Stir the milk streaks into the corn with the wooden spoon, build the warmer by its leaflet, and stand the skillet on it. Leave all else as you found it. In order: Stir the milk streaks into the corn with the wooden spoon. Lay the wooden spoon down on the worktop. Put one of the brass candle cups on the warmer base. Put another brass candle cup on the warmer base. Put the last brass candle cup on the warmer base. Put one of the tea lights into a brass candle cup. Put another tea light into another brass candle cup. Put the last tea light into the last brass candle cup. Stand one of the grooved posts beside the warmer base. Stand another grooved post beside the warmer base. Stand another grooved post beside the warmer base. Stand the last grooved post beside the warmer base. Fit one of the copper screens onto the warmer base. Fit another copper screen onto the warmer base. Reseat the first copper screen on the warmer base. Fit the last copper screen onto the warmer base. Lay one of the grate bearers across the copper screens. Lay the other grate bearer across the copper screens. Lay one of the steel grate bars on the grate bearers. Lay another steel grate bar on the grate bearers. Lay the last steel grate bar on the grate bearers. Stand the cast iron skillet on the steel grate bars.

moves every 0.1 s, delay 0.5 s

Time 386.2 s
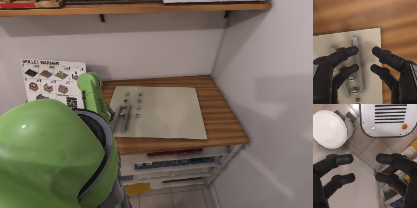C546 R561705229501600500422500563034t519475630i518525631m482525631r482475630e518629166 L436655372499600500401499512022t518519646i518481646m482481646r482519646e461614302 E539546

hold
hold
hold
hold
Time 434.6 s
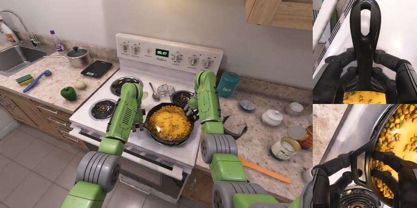C546 R552660384494600497403494476023t519480645i518519644m482519644r482487644e552611308 L476661365500600500477500597000t518509644i518499643m482496645r482505645e461606289 E494546

R498467496502502493500 L495465497500501500500
R497470494502503493500 L494469497
R496470493502504493500e492483497 L493470498500502501500e499488506
R498479494 L495478498
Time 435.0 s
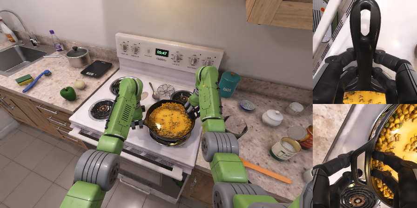C546 R552650383494600498403494476023t519480645i518519644m482519644r482487644e552606308 L476651365500600500477500597000t518509644i518499643m482496645r482505645e461601288 E494546

R500488497 L497488497
R501494498502501493500
hold
B499500500
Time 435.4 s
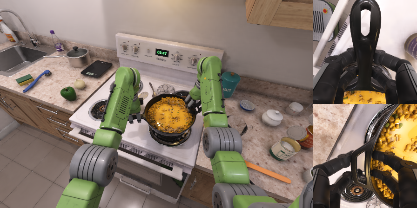C546 R551640382494600498403494479023t519480645i518519644m482519644r482487644e552600308 L474640365500600500479500598000t518509644i518499643m482496645r482504645e461596290 E494546

B491498506
B476495515
B462491524
B452489529
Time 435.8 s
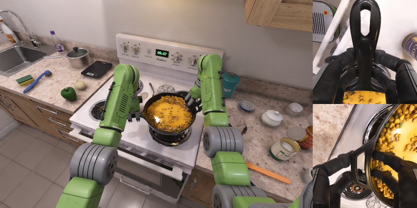C546 R551639381494600498402493479023t519480645i518519644m482519644r482488644e552599308 L474640365500600500480500598000t518509644i518499643m482496645r482504645e461596290 E494546

B451489531
R502492494 B456490527
Rt499535479m500457477 B468493520
Rt500534481i500456473m500456473r500538473 B485497510
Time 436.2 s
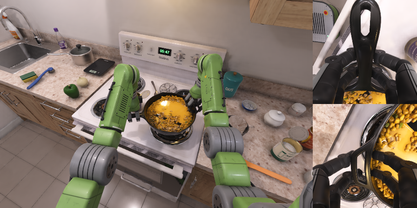C547 R551639379494600497402494479023t519480645i518519644m482519644r482488644e552599303 L474640363500600499480501598000t518509644i518499643m482496645r482505645e461595285 E494546

B499502506
B507510512
B510519523
B512527534
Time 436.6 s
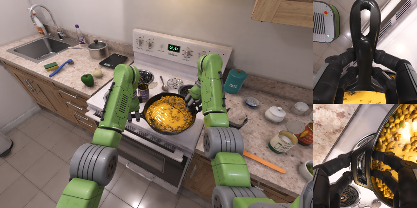C545 R551637383494600499402494479023t519480645i518519644m482519644r482488644e551599313 L474638367500600501479499598000t518509644i518499643m482496645r482504645e460596295 E494546

B514535544
B516542553
Le501491502 B519549561
B522554568
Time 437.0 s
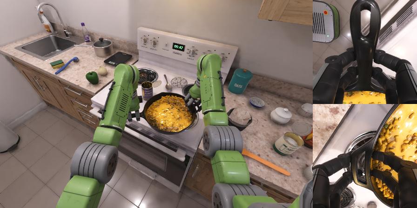C546 R549640381493600497402493479023t519480645i518519644m482519643r482488643e548599307 L472640365499600499479501598000t518509644i518499643m482496645r482504645e458596289 E494546

B523558572
B524561576
B525564579
B525565580
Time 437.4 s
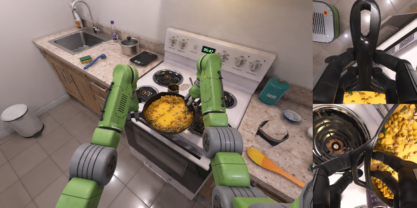C546 R550638382494600499402494479023t519480645i518519644m482519643r482488643e550599309 L473639365500600500479500598000t518509644i518499643m482496645r482504645e459596291 E494546

B524564580
B523563578
B522559574
B522555568
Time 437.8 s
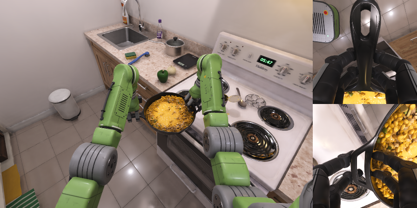C546 R550639381494600498402493479023t519480645i518519644m482519643r482488643e550599306 L473640364500600500479500598000t518509644i518499643m482496645r482504645e459595288 E494546

B520550562
B518544555
B515537547
B513529538
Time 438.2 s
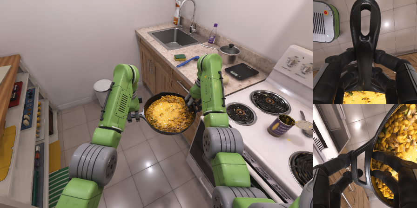C546 R551638381494600498402494479023t519480645i518519644m482519643r482488643e553599306 L474640364500600500479500598000t518509644i518499643m482496645r482504645e462595289 E494546

B510521528
B506513516
B502505506
B502498504
